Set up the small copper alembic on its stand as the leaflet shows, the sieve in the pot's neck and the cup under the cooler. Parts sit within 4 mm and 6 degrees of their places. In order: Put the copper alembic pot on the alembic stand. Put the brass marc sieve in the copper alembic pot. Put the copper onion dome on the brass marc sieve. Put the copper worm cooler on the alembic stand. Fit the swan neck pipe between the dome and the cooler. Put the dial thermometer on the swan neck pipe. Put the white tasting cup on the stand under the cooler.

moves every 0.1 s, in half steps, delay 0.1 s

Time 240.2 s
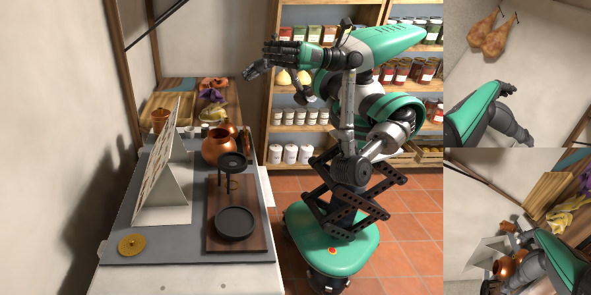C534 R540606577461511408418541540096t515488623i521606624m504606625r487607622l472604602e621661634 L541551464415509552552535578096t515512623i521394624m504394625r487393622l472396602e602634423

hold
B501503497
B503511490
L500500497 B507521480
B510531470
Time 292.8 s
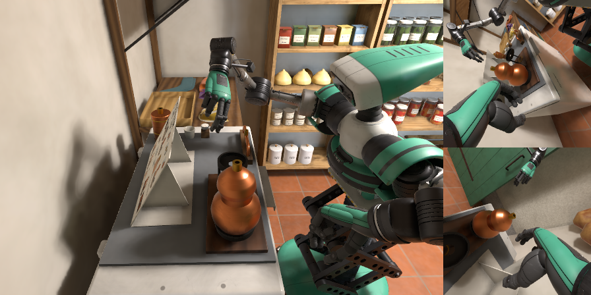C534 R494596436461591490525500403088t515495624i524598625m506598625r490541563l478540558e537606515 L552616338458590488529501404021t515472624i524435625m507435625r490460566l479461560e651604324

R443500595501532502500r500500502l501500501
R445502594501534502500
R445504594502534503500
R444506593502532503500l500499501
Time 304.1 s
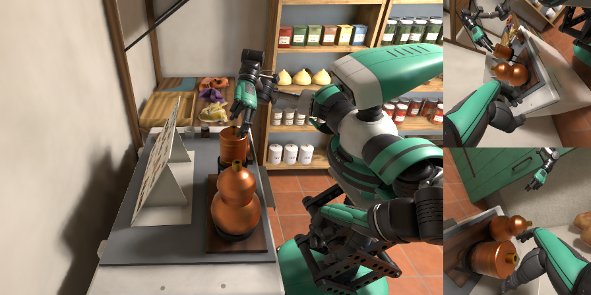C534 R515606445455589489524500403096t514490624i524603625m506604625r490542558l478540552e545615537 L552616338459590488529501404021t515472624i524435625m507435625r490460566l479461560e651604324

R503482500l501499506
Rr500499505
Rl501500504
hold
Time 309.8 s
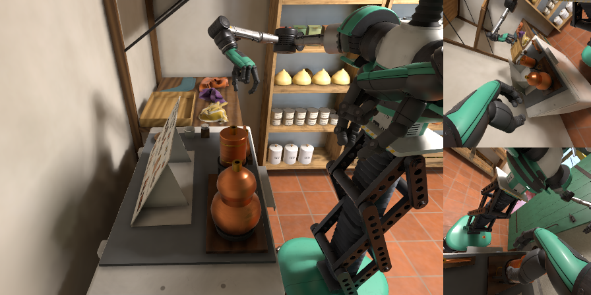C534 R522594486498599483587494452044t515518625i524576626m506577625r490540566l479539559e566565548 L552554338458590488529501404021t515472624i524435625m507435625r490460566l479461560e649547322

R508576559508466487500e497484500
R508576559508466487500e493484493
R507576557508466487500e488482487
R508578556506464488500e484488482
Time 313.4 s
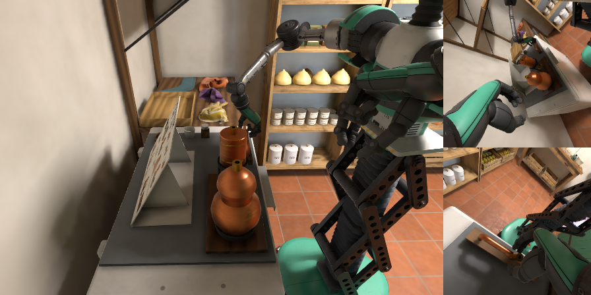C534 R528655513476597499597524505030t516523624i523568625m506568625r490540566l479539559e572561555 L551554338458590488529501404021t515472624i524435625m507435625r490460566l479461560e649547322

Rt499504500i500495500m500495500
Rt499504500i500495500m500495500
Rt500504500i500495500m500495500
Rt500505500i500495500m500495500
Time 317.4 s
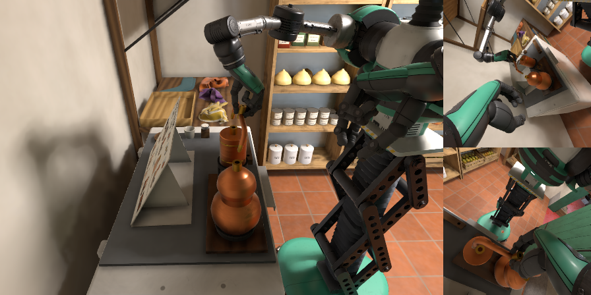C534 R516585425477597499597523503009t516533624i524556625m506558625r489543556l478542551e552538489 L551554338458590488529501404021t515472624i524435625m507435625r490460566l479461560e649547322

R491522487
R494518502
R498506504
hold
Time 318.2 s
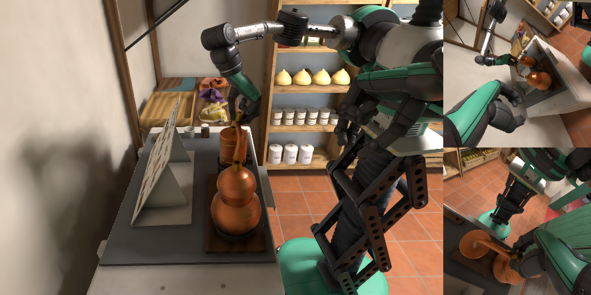C534 R515588421476597499597524503009t516533624i524556625m506558625r489543556l478542551e554540481 L552554338458590488529501404021t515472624i524435625m507435625r490460566l479461560e649547322

R501502502
R501500502
hold
Rt501517494i498494498m500490495
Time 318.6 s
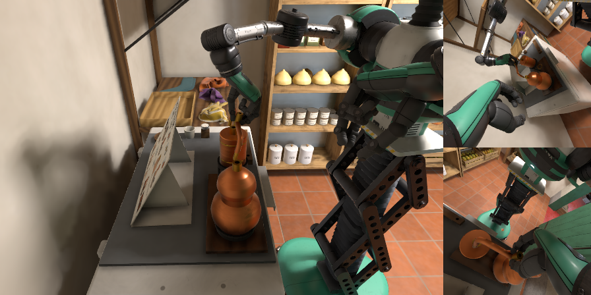C534 R514588421476597499597524503009t516533624i524556625m506558625r489543556l478542551e554540481 L551554338458590488529501404021t515472624i524435625m507435625r490460566l479461560e649547322

hold
B500500501
R499500506 L498500504 B500500503
R499500508500502500500 L493500507500502500500 B500500505
R498498514500504500500 L487498509500504500500 B500500507
R497498517500504500500 L485498511500504500500 B500500509
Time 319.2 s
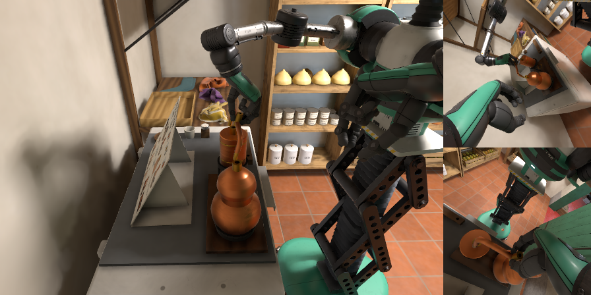C534 R514589421476597499597525503009t516533624i524557625m506558625r489543556l478542551e553540482 L552554338458590488529501404021t515472624i524435625m507435625r490460566l479461560e649547322

R495498521500504500500 L482500513500504500500e468520496 B500500512
R495498524499506498500 L480500517500506500500e460524496 B500500514
R495498528499506498500t500516494m499489494 L477500519500506500500e456524500 B500500516
R494496529500506500500 L474496522500506500500e454520501 B500500517
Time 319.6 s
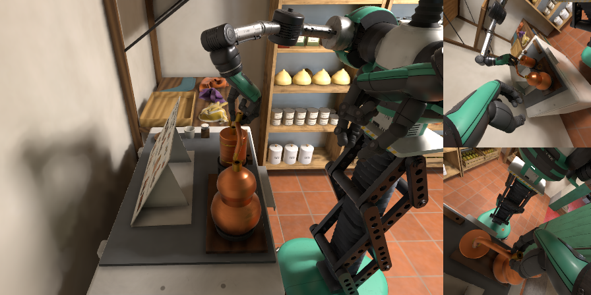C534 R514589421476597499597524503009t516533624i524557625m506558625r489543556l478542551e551541484 L552554338459590488529501404021t515472624i524435625m507435625r490460566l479461560e647551321

R493498532500508500500 L470500524500508500500e454520501 B500500519
R493500535502510499500 L469500525500508500500 B500500521
R495502538502510499500 L467502526500508500500 B500500522
R494498539500508500500 L465500527500510500500 B500500523
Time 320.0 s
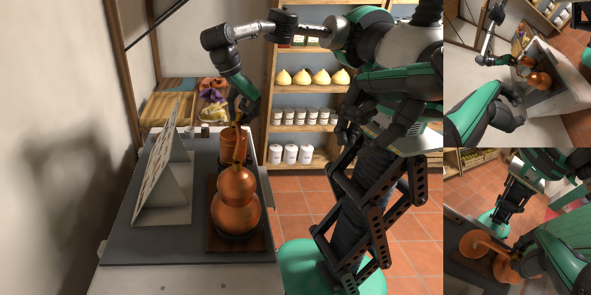C534 R514588421476597499597524503009t515533624i523557625m506558625r489543556l478542551e547540486 L552554338459590488529501404021t515472624i524435625m507435625r490460566l479461560e644555322

R492498540500508500500 L465500527500510500500 B500500524
R492498540500510500500 L464498529498510501500 B500500524
R492498540500510500500 L464498529498510501500 B500500524
R493498542500510500500 L464498529500510500500 B500500524
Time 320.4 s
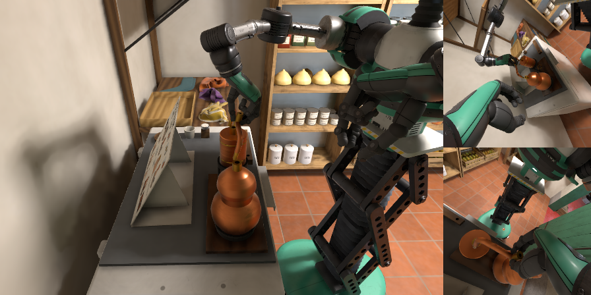C534 R514589421476597499597524503009t515533624i523557625m506558625r489543556l478542551e543540489 L552554338459590488529501404021t515472624i524435625m507435625r490460566l479461560e642558324

R493498542500510500500e496490542 L464500529500508500500 B500500524
R492498540500510500500 L465500527500508500500 B500500524
R493498537500508500500 L467498526501508502500 B500500523
R494500536502508499500 L469500525500508500500 B500500522
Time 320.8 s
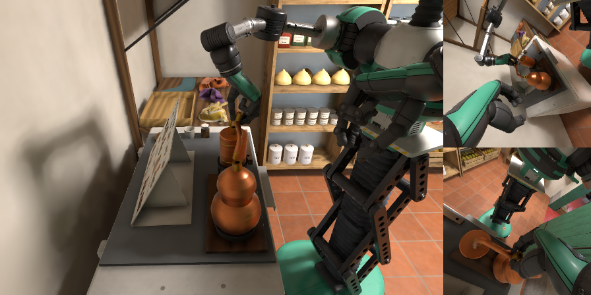C534 R514588421475597499597525503009t515533624i523557625m506558625r489543556l478542551e539539492 L552554338459590488529500404021t515472624i524435625m507435625r490460566l479461560e641559326

R495500534502508499500 L470500524498508501500 B500500520
R495500531500508500500 L471500521500508500500 B500500519
R494498529500508500500t499516495 L472500520500508500500 B500500517
R494498526500506500500 L477498519500506500500 B500500516
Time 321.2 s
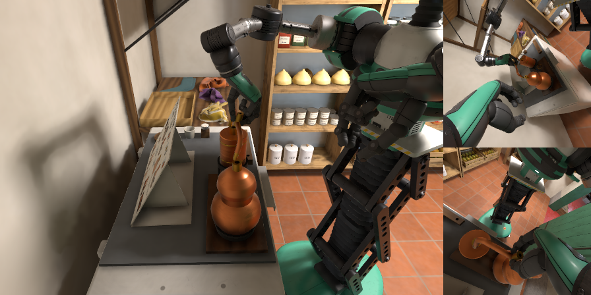C534 R515589421476597499597524503009t515533624i523557625m506558625r489543556l478542551e535539493 L552554338459590488529501404021t515472624i524435625m507435625r490460566l479461560e641559328

R496498522499504498500 L482498516500506500500 B500500514
R496498518500504500500 L487500512 B500500511
R498498514500504500500 L488500511500504503500 B500500509
R500498510 L490498507 B500500507
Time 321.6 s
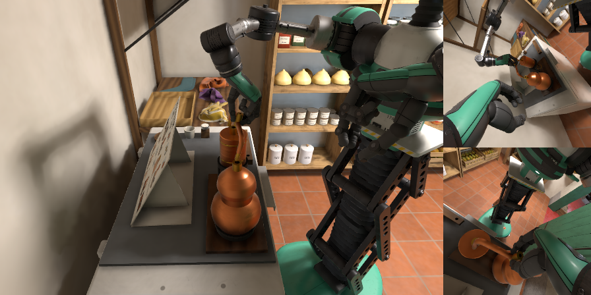C534 R515588421476597499597524503009t515533624i523556625m506558625r489543556l478542551e533539494 L552554338459591488529500404021t515472624i524435625m507435625r490460566l479461560e640559329

R499498506500502500500 L494498505 B500500504
hold
hold
hold
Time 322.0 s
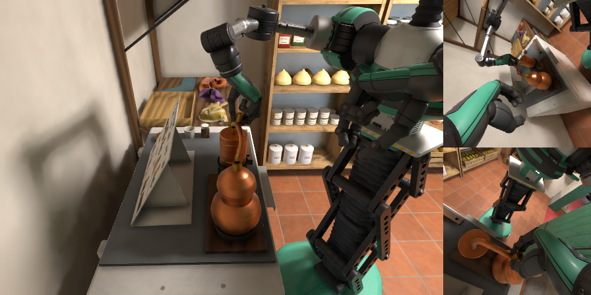C534 R515588421476597499597524503009t515533624i523556625m506558625r489543556l478542551e533539494 L552554338458590488529501404021t515472624i524435625m507435625r490460566l479461560e641559329

R498498501500502497500
R498498501501502492500
R497498502502502489500
R496498501502502489500
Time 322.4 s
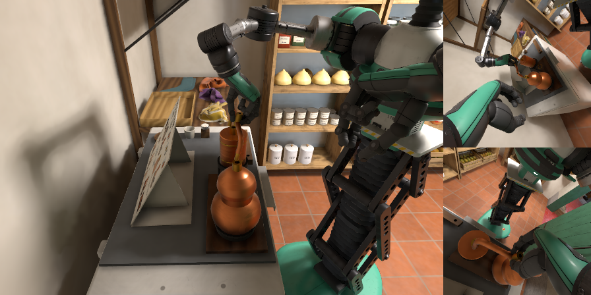C534 R514588421480598500598520502009t515533624i523556625m506558625r489543556l478542551e533539493 L552554338458590488529501404021t515472624i524435625m507435625r490460566l479461560e641559329

R496498501502504489500
R497498502502504489500
R495498504502504489500
R494498502502502489500
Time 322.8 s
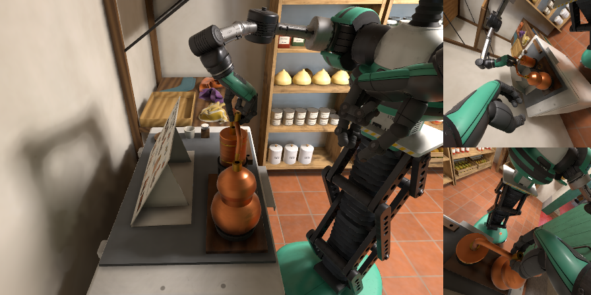C534 R514588421488599502599512500009t514533624i523556625m506558625r489543556l478542551e533541491 L552554338458590488529501404021t515472624i524435625m507435625r490460566l479461560e641559329

R496498501502502489500
R497498502502504489500
R497500502503504490500
R497500502503502493500
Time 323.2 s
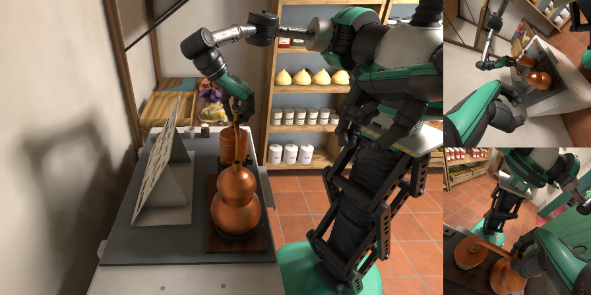C534 R513588422496600503600504497009t514533624i523556625m506558625r489543556l478542551e533542488 L552554338458590488529501404021t515472624i524435625m507435625r490460566l479461560e641559329

R498498501
R500498500499500498500
R500498500
hold
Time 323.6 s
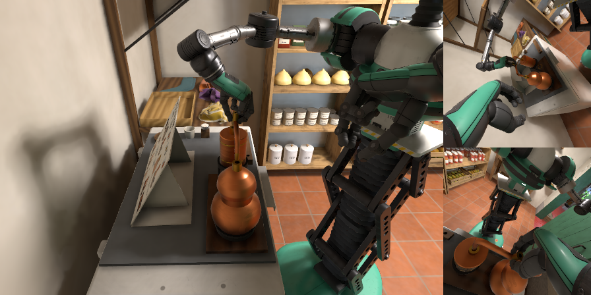C534 R512588422499600504600501497009t514533624i523556625m506558625r489543556l478542551e533543486 L552554338458590488529501404021t515472624i524435625m507435625r490460566l479461560e641559329

hold
R502500499
R502504499
R503508500
R501510502
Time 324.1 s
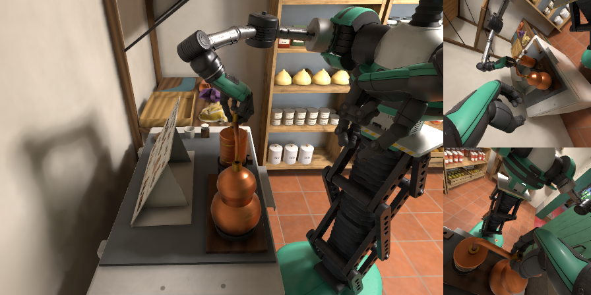C534 R513589422499600504600501497009t514533624i523556625m506558625r489543556l478542551e533543486 L552554338458590488529501404021t515472624i524435625m507435625r490460566l479461560e641559329

R500510500
R500510500
R500510500
R501510502
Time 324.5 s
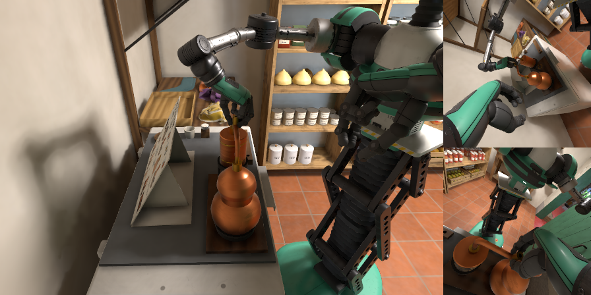C534 R513591422499600504600501497009t515533624i523556625m506558625r489543556l478542551e533544486 L552554338458590488529501404021t515472624i524435625m507435625r490460566l479461560e641559329

hold
hold
R500498500
hold
hold
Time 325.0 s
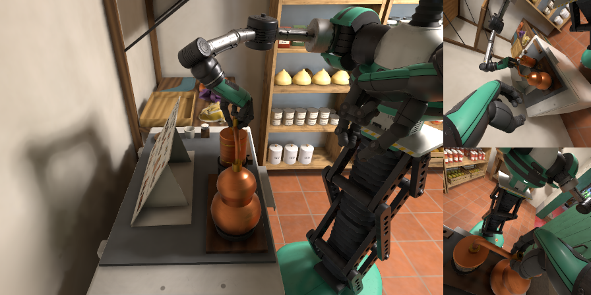C534 R513592422499600504600501497009t514533624i523556625m506558625r489543556l478542551e533545487 L552554338458590488529501404021t515472624i524435625m507435625r490460566l479461560e641559329

hold
hold
R501496502
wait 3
R500502500
R500506500502500499500
